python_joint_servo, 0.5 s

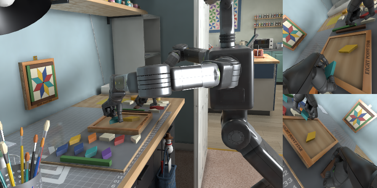R joints 102 44 -109 130 48 -64 80, 416 -92 928, 2 2 -100, 94 33 3, 25, tips 16 19 106, 16 74 108, 6 44 74, -10 40 66, -21 39 59. L joints 99 55 -104 108 85 -44 12, 484 168 931, -3 -2 -100, -72 69 0, 18, tips 18 -23 107, 17 -68 108, 6 -45 63, -10 -42 56, -22 -42 51. Torso joints 281. Base. Camera 56 1191 1302, 28 -93 -22, -96 -28 -4
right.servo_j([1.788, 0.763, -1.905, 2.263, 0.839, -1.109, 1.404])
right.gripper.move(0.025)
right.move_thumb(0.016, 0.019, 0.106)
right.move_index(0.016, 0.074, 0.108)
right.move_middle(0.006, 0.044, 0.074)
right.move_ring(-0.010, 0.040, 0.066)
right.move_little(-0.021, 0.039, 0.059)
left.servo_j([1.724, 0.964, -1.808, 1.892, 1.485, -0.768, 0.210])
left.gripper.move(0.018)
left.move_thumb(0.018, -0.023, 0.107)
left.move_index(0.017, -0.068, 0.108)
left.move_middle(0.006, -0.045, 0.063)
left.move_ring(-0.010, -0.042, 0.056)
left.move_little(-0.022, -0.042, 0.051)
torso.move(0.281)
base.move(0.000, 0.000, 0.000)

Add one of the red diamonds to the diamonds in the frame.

right.servo_j([1.963, 1.130, -2.105, 2.201, 1.449, -0.657, 0.170])
right.move_thumb(0.016, 0.019, 0.107)
right.move_index(0.016, 0.073, 0.108)
right.move_ring(-0.010, 0.041, 0.066)
left.servo_j([1.704, 0.773, -1.807, 1.774, 1.466, -0.744, 0.275])
left.gripper.move(0.003)
left.move_thumb(0.018, -0.032, 0.103)
left.move_index(0.019, -0.057, 0.103)
left.move_ring(-0.010, -0.042, 0.057)
left.move_little(-0.021, -0.041, 0.052)
